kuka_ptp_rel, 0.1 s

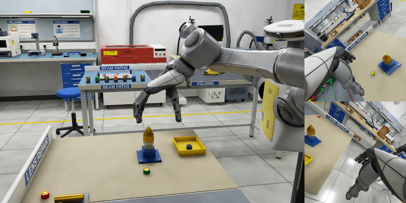R joints 98 61 -58 116 -97 87 -116, 510 -81 1012, 0 0 -100, 97 25 0, 104, tips 9 -10 133, 25 111 135, 7 112 135, -11 113 132. L joints 140 103 -120 137 83 -71 69, 512 371 1021, 1 -1 -100, -99 -17 0, 99, tips 9 6 134, 25 -110 135, 6 -107 136, -11 -108 131. Torso joints 523. Camera 395 1100 1282, 18 -94 -28, -98 -18 0

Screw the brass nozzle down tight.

L: PTP_REL {A1 -0.05, A2 0.07, A3 0.09, A4 -0.01, A5 -0.01, A6 -0.20, A7 0.16}
L: GRIP(103.7)
